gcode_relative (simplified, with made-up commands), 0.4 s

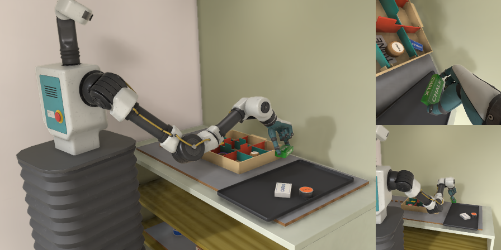R 584 -495 114, 6 -36 -93, 99 16 0, 54, tips 15 0 124, 15 95 127, 6 43 66, -10 41 58, -21 41 53. Base. Camera -748 -1301 689, 68 68 -29, 69 -72 -6

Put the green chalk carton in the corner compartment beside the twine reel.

G91 G1 X-29.5 Y68.9 Z-0.8 A-0.3 B0.2 C16.4 S39.0
M100 (thumb) 0.9 1.0 0.5
M100 (middle) 0.0 1.1 -1.8
M100 (ring) -0.9 0.7 -1.4
M100 (little) -0.3 0.9 -1.3
